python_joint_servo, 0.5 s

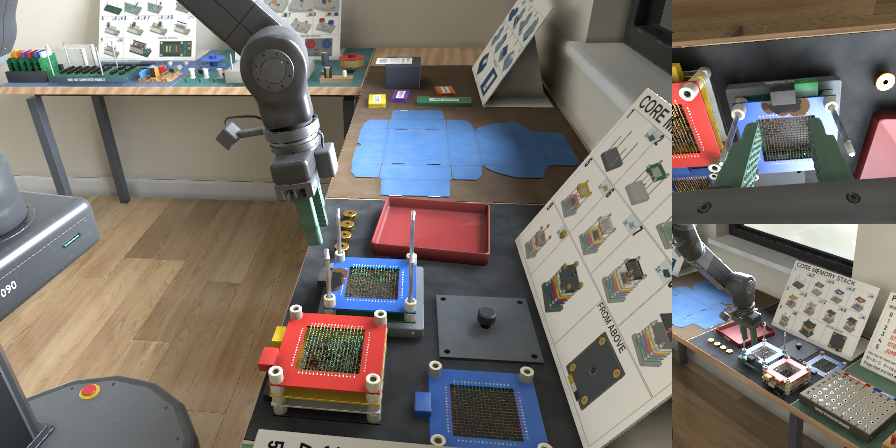R joints -16 44 91 -2 36 10, 576 80 870, 16 3 -99, -15 99 0, 38. Torso joints 453. Base. Camera 789 -516 1241, -26 83 -50, 96 27 -4
arm.servo_j([-0.288, 0.762, 1.596, -0.033, 0.625, 0.168])
arm.gripper.move(0.038)
torso.move(0.453)
base.move(0.000, 0.000, 0.000)

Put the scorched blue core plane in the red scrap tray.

arm.servo_j([-0.289, 0.912, 1.609, -0.044, 0.463, 0.181])
